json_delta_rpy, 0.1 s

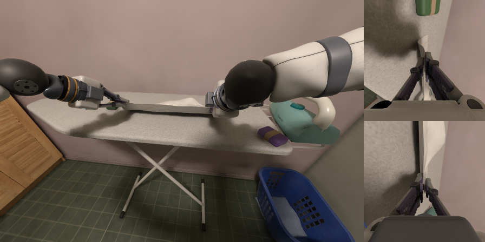R 529 -81 948, 79 0 -61, 61 -2 79, 4. L 543 259 947, 74 -33 -59, 62 -3 79, 3. Camera 154 6 1151, 82 6 -57, 7 -100 0

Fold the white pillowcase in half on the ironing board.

{"right": {"position": {"x": -14.7, "y": 0.1, "z": -8.4}, "grip": 0.05}, "left": {"position": {"x": -15.5, "y": -0.1, "z": -8.3}, "rotation": {"roll": -0.5, "pitch": -0.6, "yaw": 0.3}, "grip": 0.00}}
